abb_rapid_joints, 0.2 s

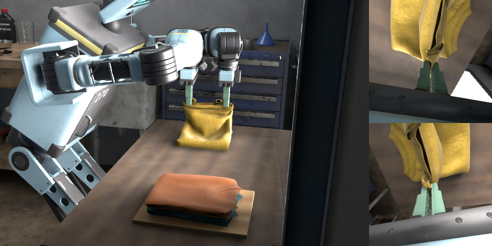R joints 131 13 -86 107 100 -90 89, 410 21 137, 0 5 -100, 8 -100 -5, 6. L joints 126 13 -83 82 92 -102 -105, 539 33 138, -1 5 -100, -9 99 5, 5. Torso joints 338. Base. Camera 774 -1454 575, -24 92 -32, 97 25 1
T_ROB_R: MoveAbsJ [131.1,13.1,-86.5,106.5,100.2,-89.7,89.3], vmax, fine, tool0;
T_ROB_R: g_MoveTo 6.1;
T_ROB_L: MoveAbsJ [125.8,12.6,-82.5,81.8,92.0,-101.8,-105.4], vmax, fine, tool0;
T_ROB_L: g_MoveTo 5.0;
Set_torso [338.2];
Set_base [0.0,0.0,0.0];

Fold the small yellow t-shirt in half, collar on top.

T_ROB_R: g_MoveTo 7.1;
T_ROB_L: MoveAbsJ [125.8,12.6,-82.5,81.7,92.0,-101.8,-105.4], vmax, fine, tool0;
T_ROB_L: g_MoveTo 6.5;
